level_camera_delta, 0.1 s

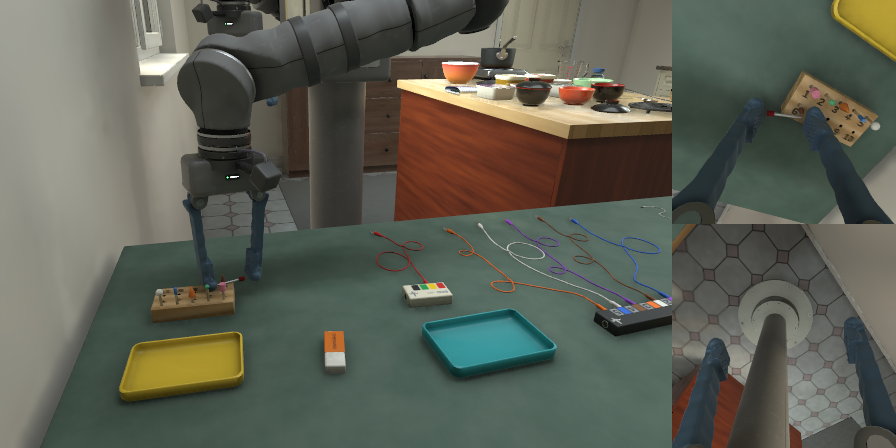R -194 125 960, 0 100 0, -96 0 27, 124. L -141 300 545, -4 100 -2, -85 -4 -52, 45. Camera 336, 0 39 92, 100 -1 0

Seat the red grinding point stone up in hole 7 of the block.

L500487500499502501500
